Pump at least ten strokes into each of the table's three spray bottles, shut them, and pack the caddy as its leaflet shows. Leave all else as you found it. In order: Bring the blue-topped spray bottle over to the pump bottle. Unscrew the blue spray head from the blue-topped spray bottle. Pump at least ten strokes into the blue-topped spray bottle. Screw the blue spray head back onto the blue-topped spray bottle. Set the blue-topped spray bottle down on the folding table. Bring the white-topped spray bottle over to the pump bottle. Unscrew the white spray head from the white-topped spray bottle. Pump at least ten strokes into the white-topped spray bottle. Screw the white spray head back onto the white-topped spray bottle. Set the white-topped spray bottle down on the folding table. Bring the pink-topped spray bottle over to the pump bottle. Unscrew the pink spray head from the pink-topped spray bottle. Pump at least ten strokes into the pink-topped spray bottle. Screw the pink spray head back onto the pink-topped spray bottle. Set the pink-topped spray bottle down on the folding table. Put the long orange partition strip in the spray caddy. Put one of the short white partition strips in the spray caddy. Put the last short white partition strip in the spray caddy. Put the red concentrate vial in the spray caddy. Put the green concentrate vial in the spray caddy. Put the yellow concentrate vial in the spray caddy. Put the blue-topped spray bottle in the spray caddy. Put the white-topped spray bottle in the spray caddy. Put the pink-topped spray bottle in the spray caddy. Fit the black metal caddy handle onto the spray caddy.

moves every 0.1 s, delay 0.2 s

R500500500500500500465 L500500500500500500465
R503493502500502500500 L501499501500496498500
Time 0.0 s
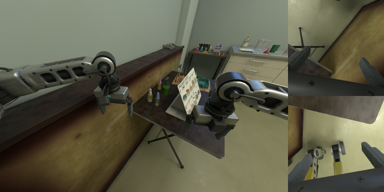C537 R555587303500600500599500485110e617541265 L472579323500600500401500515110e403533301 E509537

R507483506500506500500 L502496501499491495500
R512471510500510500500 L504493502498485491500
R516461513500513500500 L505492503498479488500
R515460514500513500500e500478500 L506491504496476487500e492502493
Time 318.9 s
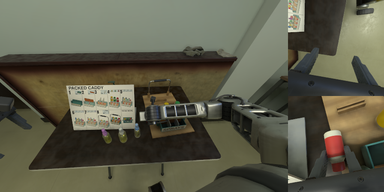C541 R506628340495585552599500510036e580569307 L401576281500600500499500400076e371530216 E481541

hold
hold
hold
hold
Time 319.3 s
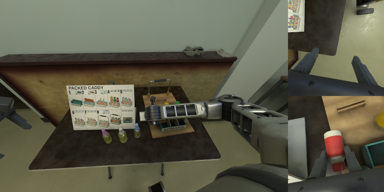C541 R506628340495585552599500510036e580569307 L401576281500600500499500400076e371530216 E481541

hold
hold
hold
hold
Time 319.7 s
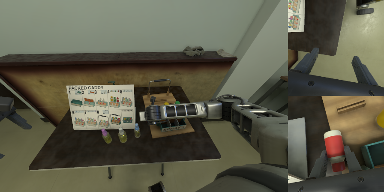C541 R506628340495585552599500510036e580569307 L401576281500600500499500400076e371530216 E481541

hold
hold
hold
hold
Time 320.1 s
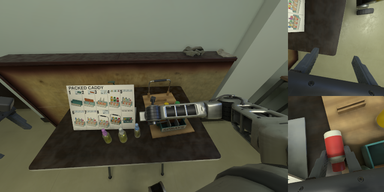C541 R506628340495585552599500510036e580569307 L401576281500600500499500400076e371530216 E481541

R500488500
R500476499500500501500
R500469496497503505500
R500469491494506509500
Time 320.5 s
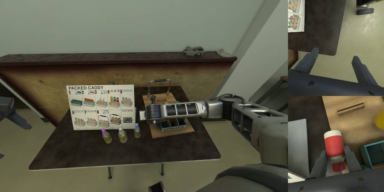C541 R506624340494585552599500510036e580568307 L401576281500600500499500400076e371530216 E481541

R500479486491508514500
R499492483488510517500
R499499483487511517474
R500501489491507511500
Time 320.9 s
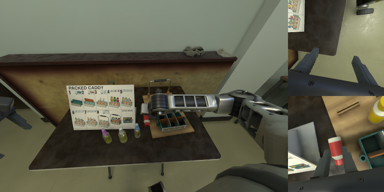C541 R506614335484589544598518499026e585564307 L401576281500600500499500400076e372530216 E481541

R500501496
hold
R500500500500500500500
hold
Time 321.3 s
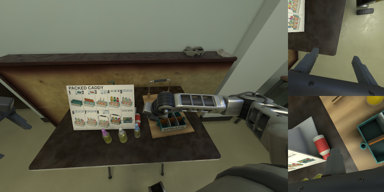C541 R506614331476590536595530489000e591564303 L401576281500600500499500400076e371530216 E481541

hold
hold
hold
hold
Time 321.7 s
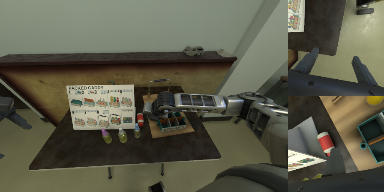C541 R506614331476590536595530488000e591564303 L401576281500600500499500400076e371530216 E481541

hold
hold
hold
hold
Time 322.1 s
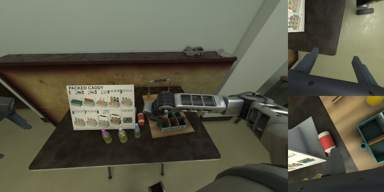C541 R506614331476590536595530488000e591564303 L401576281500600500499500400076e371530216 E481541

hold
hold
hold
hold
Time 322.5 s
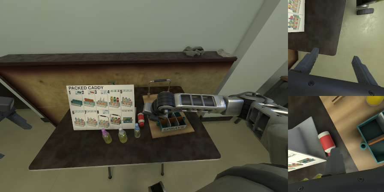C541 R506614331476590536595530488000e591564303 L401576281500600500499500400076e371530216 E481541

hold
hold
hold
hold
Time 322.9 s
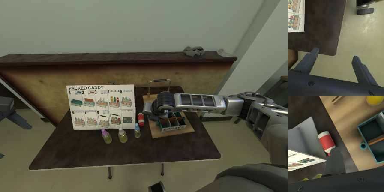C541 R506614331476590536595530488000e591564303 L401576281500600500499500400076e371530216 E481541

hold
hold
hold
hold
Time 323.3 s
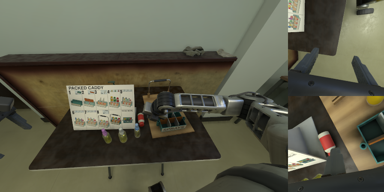C541 R506614331476590536595530488000e591564303 L401576281500600500499500400076e371530216 E481541

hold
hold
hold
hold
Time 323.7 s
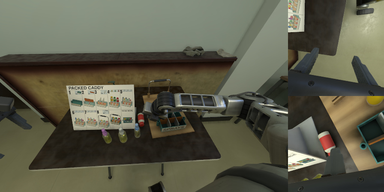C541 R506614331476590536595530488000e591564303 L401576281500600500499500400076e371530216 E481541

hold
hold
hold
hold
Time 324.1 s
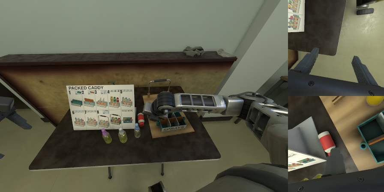C541 R506614331476590536595530488000e591564303 L401576281500600500499500400076e371530216 E481541

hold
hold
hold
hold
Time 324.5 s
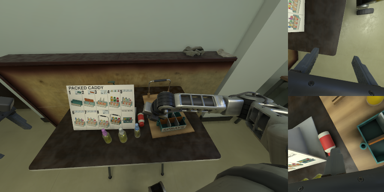C541 R506614331476590536595530488000e591564303 L401576281500600500499500400076e371530216 E481541

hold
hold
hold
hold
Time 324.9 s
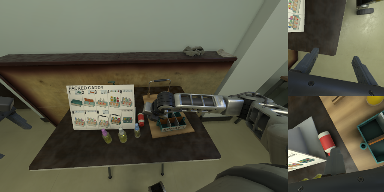C541 R506614331476590536595530488000e591564303 L401576281500600500499500400076e371530216 E481541

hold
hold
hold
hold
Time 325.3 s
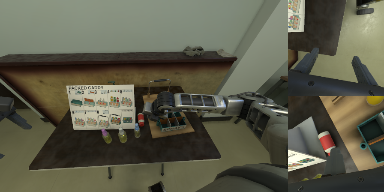C541 R506614331476590536595530488000e591564303 L401576281500600500499500400076e371530216 E481541

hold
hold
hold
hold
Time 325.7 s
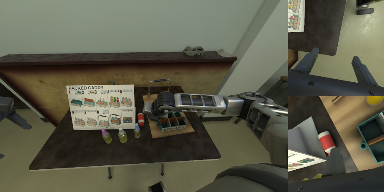C541 R506614331476590536595530488000e591564303 L401576281500600500499500400076e371530216 E481541

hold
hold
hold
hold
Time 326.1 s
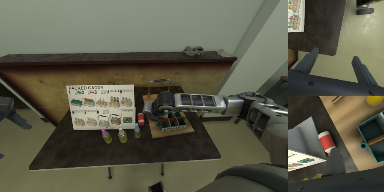C541 R506614331476590536595530488000e591564303 L401576281500600500499500400076e371530216 E481541

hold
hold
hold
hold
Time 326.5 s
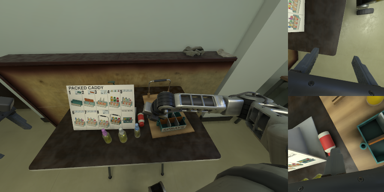C541 R506614331476590536595530488000e591564303 L401576281500600500499500400076e371530216 E481541

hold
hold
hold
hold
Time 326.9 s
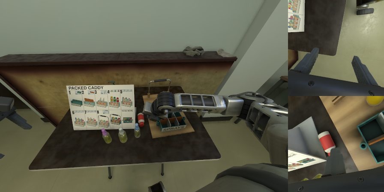C541 R506614331476590536595530488000e591564303 L401576281500600500499500400076e371530216 E481541

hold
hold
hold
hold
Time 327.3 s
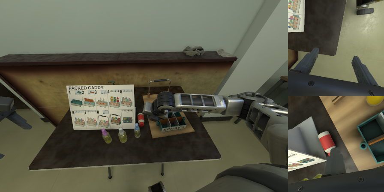C541 R506614331476590536595530488000e591564303 L401576281500600500499500400076e371530216 E481541

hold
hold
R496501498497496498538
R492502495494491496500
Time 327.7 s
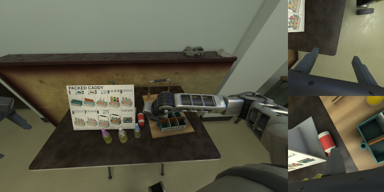C541 R506614331476590536595530488000e591564303 L401576281500600500499500400076e371530216 E481541

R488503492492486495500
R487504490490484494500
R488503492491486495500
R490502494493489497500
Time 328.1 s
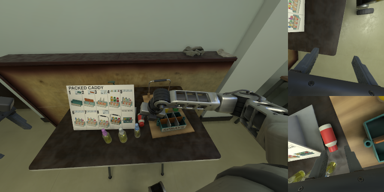C541 R502615329477594523597523501038e587563306 L401576281500600500499500400076e371530216 E481541

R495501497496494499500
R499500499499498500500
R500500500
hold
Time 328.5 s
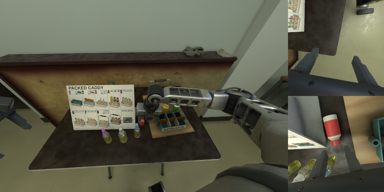C541 R499616326479597512597520513038e582563309 L401576281500600500499500400076e372530216 E481541

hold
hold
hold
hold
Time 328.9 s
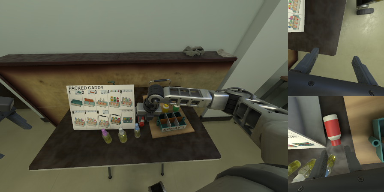C541 R499616326478597512597520513038e582563309 L401576281500600500499500400076e371530216 E481541

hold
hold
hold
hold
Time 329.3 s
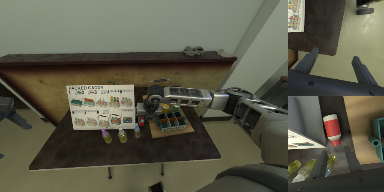C541 R499616326478597512597520513038e582563309 L401576281500600500499500400076e371530216 E481541

hold
R497511502499500500500
R495522504
R495523503499500499500
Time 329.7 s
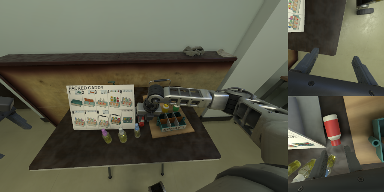C541 R498616327478597512597520513038e582563309 L401576281500600500499500400076e371530216 E481541

R496519502
R496516502
R497514501
R498511501
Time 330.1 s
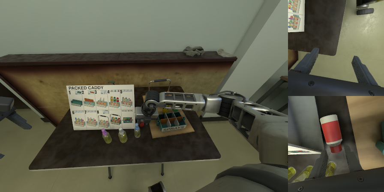C541 R496626328479597511597519512038e579567309 L401576281500600500499500400076e371530216 E481541

R498508501
R499505501
hold
hold
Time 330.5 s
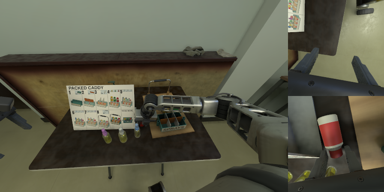C541 R495630328479597511597519512038e577569308 L401576281500600500499500400076e371530216 E481541

hold
hold
R500500500500500500462
hold
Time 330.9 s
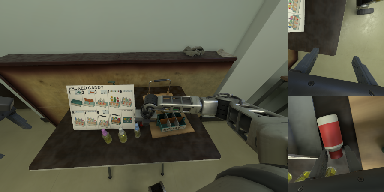C541 R495630328479597511597519512038e577569308 L401576281500600500499500400076e371530216 E481541

hold
hold
hold
hold
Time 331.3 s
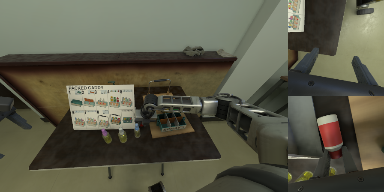C541 R495630328479597511597519512027e577569308 L401576281500600500499500400076e371530216 E481541

hold
hold
hold
hold
